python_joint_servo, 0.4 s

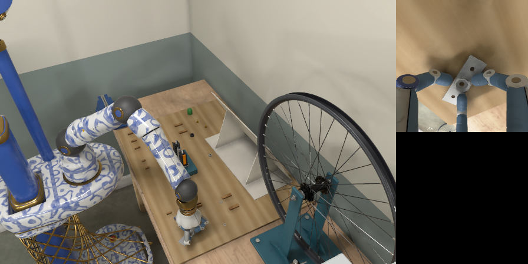R joints 37 49 -26 90 26 48 -9, 358 -426 16, -1 0 -100, 44 -90 0, 35, tips 0 -26 133, 22 13 133, -22 13 133. Torso joints 582. Base. Camera 127 -1099 1140, 29 69 -66, 90 -42 -4
arm.servo_j([0.646, 0.850, -0.458, 1.564, 0.454, 0.837, -0.164])
arm.gripper.move(0.035)
arm.move_thumb(0.000, -0.026, 0.133)
arm.move_index(0.022, 0.013, 0.133)
arm.move_middle(-0.022, 0.013, 0.133)
torso.move(0.582)
base.move(0.000, 0.000, 0.000)

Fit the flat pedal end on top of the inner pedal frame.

arm.servo_j([0.647, 0.853, -0.456, 1.564, 0.455, 0.833, -0.164])
arm.gripper.move(0.032)
arm.move_thumb(0.000, -0.022, 0.132)
arm.move_index(0.020, 0.012, 0.133)
arm.move_middle(-0.020, 0.012, 0.133)
